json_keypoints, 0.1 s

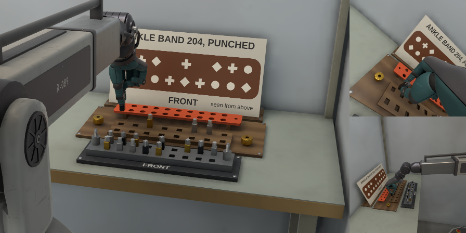R 744 312 80, 0 0 -100, 93 37 0, 0, tips 15 38 122, 16 60 122, 6 33 79, -8 29 70, -16 30 60. Base. Camera -280 -465 604, 78 48 -41, 53 -84 3
{"arm": {"points": [743.9, 311.5, 200.3, 734.9, 307.8, 80.3, 753.5, 315.2, 80.3], "thumb": [15.3, 38.0, 122.3], "index": [16.1, 59.8, 121.8], "middle": [6.5, 33.3, 79.2], "ring": [-7.9, 29.1, 69.6], "little": [-16.1, 29.9, 60.2]}, "base": [0.0, 0.0, 0.000]}

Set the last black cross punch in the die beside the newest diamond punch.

{"arm": {"points": [728.6, 276.7, 221.1, 719.6, 273.1, 101.1, 738.2, 280.4, 101.2], "thumb": [17.2, 52.0, 117.0], "index": [18.0, 48.5, 118.9], "middle": [6.5, 32.3, 75.2], "ring": [-7.9, 28.1, 65.6], "little": [-16.1, 29.9, 58.2]}}
